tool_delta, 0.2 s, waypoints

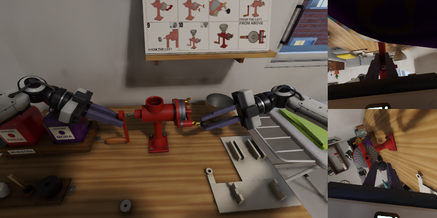R 147 347 365, -93 35 -12, 37 83 -42, 28. L -156 346 376, 84 53 6, -8 0 100, 17. Base. Head -6 38. Camera 479, 0 61 79, 100 0 0

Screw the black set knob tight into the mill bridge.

R510473498525490503473 L499500499500500500483 E500500
